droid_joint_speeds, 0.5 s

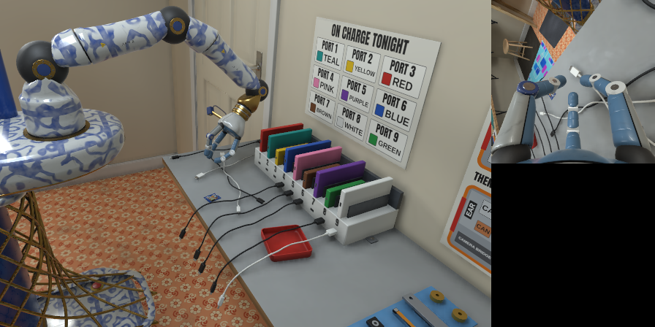R joints 0 70 -6 65 -7 89 -15, 471 -75 843, -69 -17 -70, 68 16 -71, 26, tips 0 -21 147, 18 10 147, -18 11 147. Torso joints 578. Base. Camera 78 -1019 1367, 42 77 -47, 89 -46 4

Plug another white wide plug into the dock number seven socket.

[-0.01, -0.03, 0.00, 0.12, -0.03, -0.10, -0.02, 0.82, 0.000, 0.000, 0.000, 0.000, 0.000, 0.000, 0.000, 0.000, 0.000, 0.000, 0.000, 0.000, 0.000]
